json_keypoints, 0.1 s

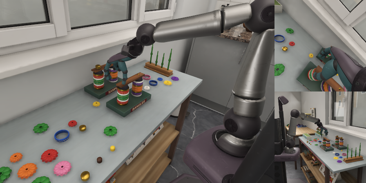R 477 287 174, 0 1 -100, 87 50 0, 60, tips 15 9 125, 24 84 125, 6 84 125, -10 40 66, -21 40 59. Base. Camera -120 596 536, 69 -49 -53, -54 -84 8
{"arm": {"points": [477.7, 285.9, 293.7, 442.6, 267.2, 173.6, 512.2, 307.2, 173.9], "thumb": [14.9, 8.7, 124.5], "index": [23.6, 83.9, 125.3], "middle": [6.1, 84.2, 125.5], "ring": [-9.7, 40.4, 65.9], "little": [-21.2, 39.6, 59.1]}, "base": [0.0, 0.0, 0.000]}

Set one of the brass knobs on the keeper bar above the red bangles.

{"arm": {"points": [463.3, 333.8, 277.8, 431.8, 310.8, 157.7, 493.7, 358.9, 157.9], "thumb": [14.9, 13.7, 124.5], "index": [23.6, 81.9, 125.3], "middle": [6.1, 81.2, 124.5], "ring": [-9.7, 40.5, 65.2], "little": [-21.8, 39.7, 59.3]}}
